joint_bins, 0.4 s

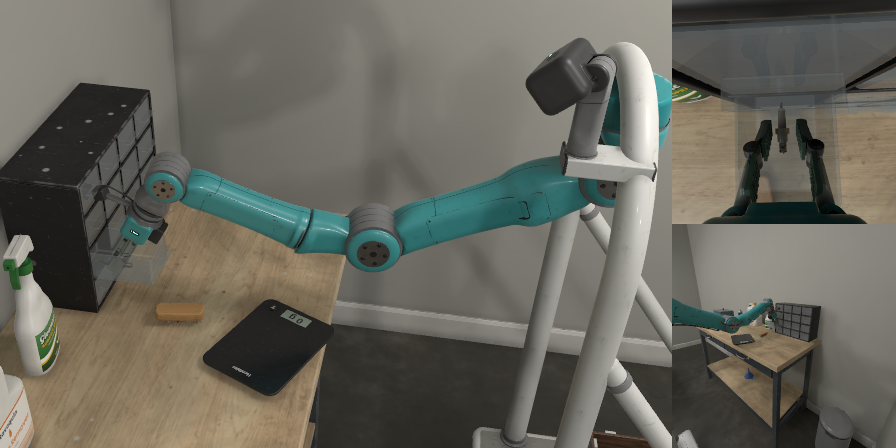R joints -7 60 52 -4 -84 7, 1197 98 105, 49 0 -87, 0 -100 0, 31. Camera 624 1345 1132, 10 -81 -58, -99 -15 4

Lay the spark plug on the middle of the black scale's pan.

128 128 128 128 128 127 2
